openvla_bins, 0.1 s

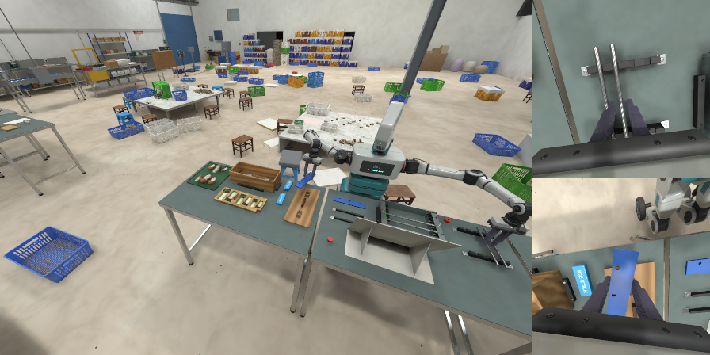R 320 -9 1491, -9 86 50, 76 38 -52, 49. L 1244 361 1097, 1 80 59, -92 -22 32, 28. Base. Camera 1007, -1 -80 -59

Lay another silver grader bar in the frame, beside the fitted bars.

128 128 128 128 128 128 77 128 132 131 128 128 128 56 128 128 128
